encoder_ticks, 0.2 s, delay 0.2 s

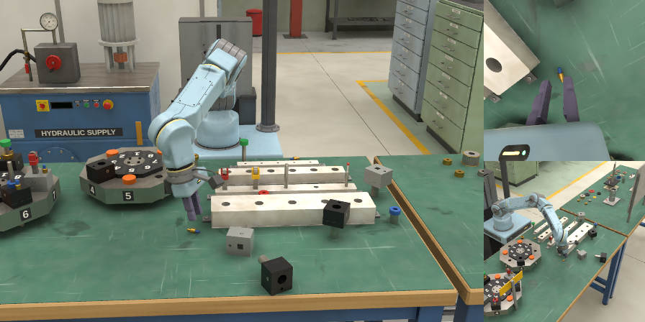R joints -7 58 -35 62 21 82 58, 729 -61 56, 9 20 -98, 92 -39 1, 21. Torso joints 481. Base. Camera 1800 0 655, -92 4 -40, 5 100 0
1971,2707,1651,2752,2288,2986,2711,21,481,0,0,2048

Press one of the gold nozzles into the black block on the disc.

1906,2766,1564,2654,2134,3067,2797,21,481,0,0,2048
